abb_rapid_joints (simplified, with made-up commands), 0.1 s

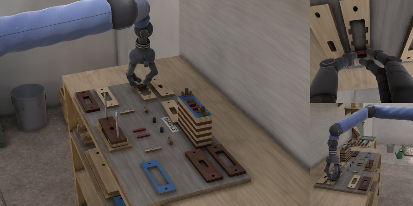R joints 95 2 -111 73 -60 15 -6, 842 212 56, -2 21 -98, -98 17 5, 14, tips 0 -23 176, 15 24 179, -15 3 175. Torso joints 737. Base. Camera 200 -1721 1025, 30 83 -47, 93 -36 -3
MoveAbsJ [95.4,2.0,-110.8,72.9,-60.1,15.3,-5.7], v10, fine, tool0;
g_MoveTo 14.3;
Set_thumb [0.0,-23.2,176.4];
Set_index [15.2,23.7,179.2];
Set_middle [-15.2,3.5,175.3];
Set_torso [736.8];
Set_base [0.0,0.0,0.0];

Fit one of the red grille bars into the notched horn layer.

MoveAbsJ [96.6,-3.1,-113.4,68.4,-64.9,17.0,-5.9], v300, fine, tool0;
g_MoveTo 0.5;
Set_thumb [0.0,-14.4,173.4];
Set_index [15.2,12.1,175.4];
Set_middle [-15.2,3.2,175.2];
